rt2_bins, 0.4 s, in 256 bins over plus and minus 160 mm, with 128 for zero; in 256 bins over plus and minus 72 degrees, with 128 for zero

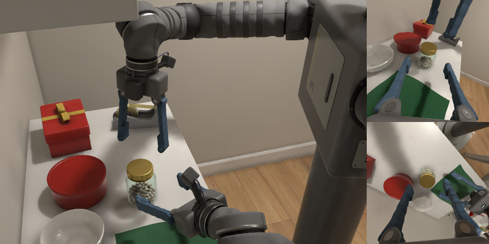R 482 46 174, 4 10 -99, -93 37 0, 86. L 433 128 92, 60 -71 -36, -76 -65 1, 95. Camera 358 710 687, 4 -82 -57, -100 -5 0

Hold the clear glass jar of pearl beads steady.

0 132 134 121 122 130 125 78 131 124 119 129 128 129 60
